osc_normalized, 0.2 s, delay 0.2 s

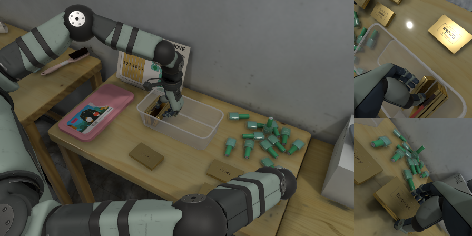R 653 -286 32, 3 1 -100, 89 46 3, 55, tips 13 3 105, 18 70 105, 3 71 105, -10 70 102. L 531 120 72, -29 56 -78, -37 69 63, 22, tips 13 -22 105, 18 -57 106, 3 -57 105, -11 -57 102. Base. Camera 180 -550 795, 37 60 -71, 85 -53 -1

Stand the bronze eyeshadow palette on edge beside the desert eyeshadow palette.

[-0.007, 0.008, 0.106, 0.000, 0.000, 0.000, 0.01, 0.000, 0.000, 0.000, 0.000, 0.000, 0.000, 0.000, 0.000, 0.000, 0.000, 0.000, 0.000, -0.020, 0.034, 0.061, 0.000, 0.000, 0.000, 0.44, 0.000, 0.000, 0.000, 0.000, 0.000, 0.000, 0.000, 0.000, 0.000, 0.000, 0.000, 0.000, 0.000, 0.000, 0.000]
